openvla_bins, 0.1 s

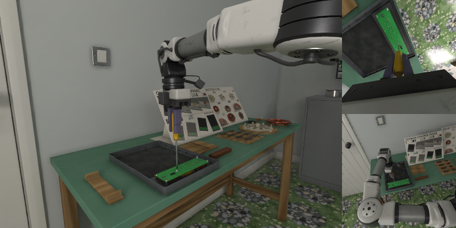R 12 45 582, 3 99 16, 48 13 -87, 19. Base. Camera 299, -2 -99 -16

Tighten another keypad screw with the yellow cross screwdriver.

129 128 128 127 83 120 22 128 128 128
